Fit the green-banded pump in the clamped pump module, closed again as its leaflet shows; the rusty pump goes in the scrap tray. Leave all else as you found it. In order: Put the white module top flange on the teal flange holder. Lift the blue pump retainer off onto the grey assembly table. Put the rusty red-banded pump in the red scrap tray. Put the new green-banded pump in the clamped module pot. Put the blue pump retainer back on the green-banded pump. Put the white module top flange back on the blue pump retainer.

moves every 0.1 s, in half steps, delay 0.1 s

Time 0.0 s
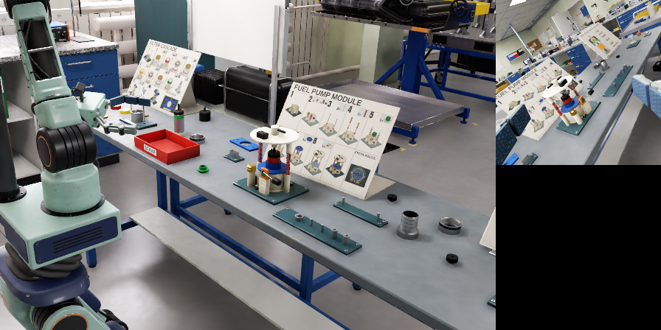C523 R436615603599507491490524403138e377533569

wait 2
Re518498509
Re529498513
Re527498514
Re525498514
R497496505498498500500
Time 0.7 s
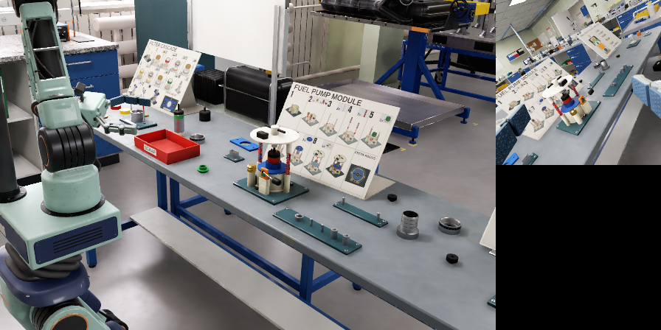C523 R436615603599507491490524403138e383532571

R492486514497490505500
R484472525493482507493
R478458536490476510500e539470445
R480462536490476510500e544476452
R491480518e530488476
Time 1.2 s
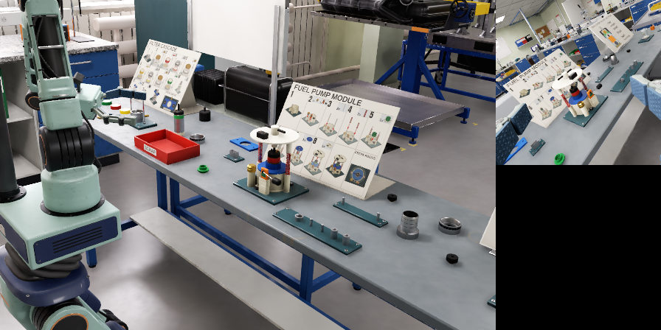C523 R432608610599514505503518402131e391527561

R499496504498496500500e516498501
Re514500510
R500500500
R498496502500498500495e515500504
R487478520495486505500
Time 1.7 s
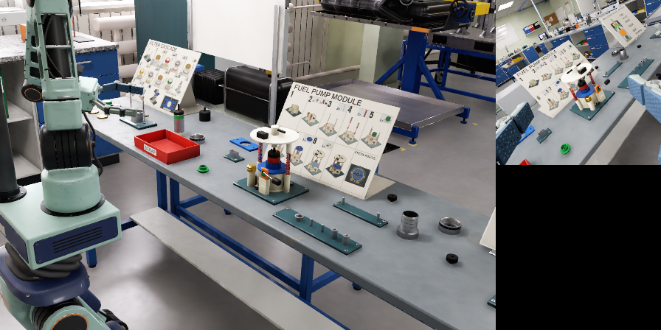C523 R431607611598515509506516401131e394527562

R481462534490478510500
R484470523493484507500
R493490509e512494488
R499502504500498500500e515500505
Re516500509
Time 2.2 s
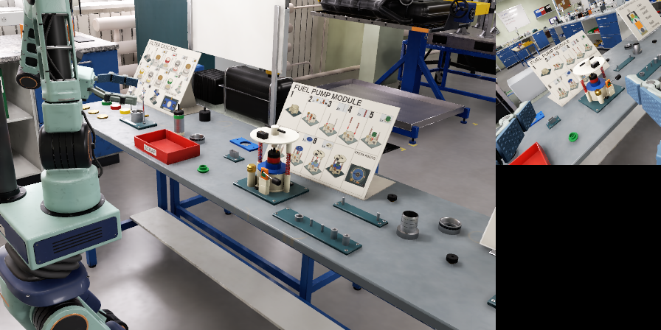C523 R428601616596521519517511402126e398524553

R502500500500500500500
Re516500509
Re520502513
Re518502513
Re519502515
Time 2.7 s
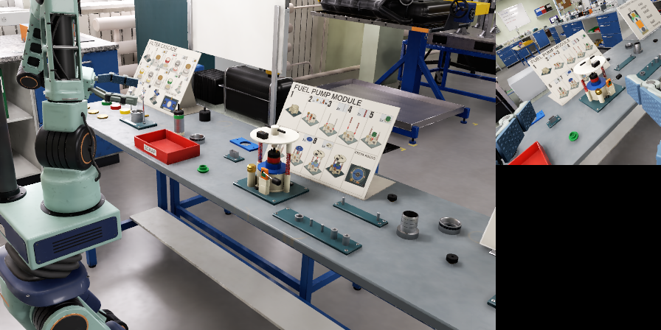C523 R428601617596521519517511402126e402524556

Re523504516
R500500500e526506520
R500500500500500500495e530506521
R494486511497492505500e511494480
R483466531492480510500e468478408
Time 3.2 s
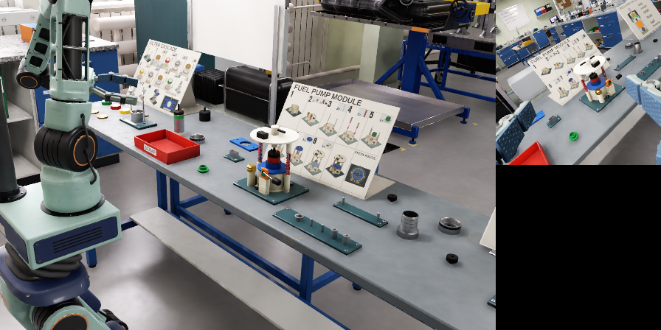C523 R428601617596522520518511402124e408526560

R479464530491478508500e452480401
R486482515494488503500e475494450
Re503500491
Re518500511
Re530502521
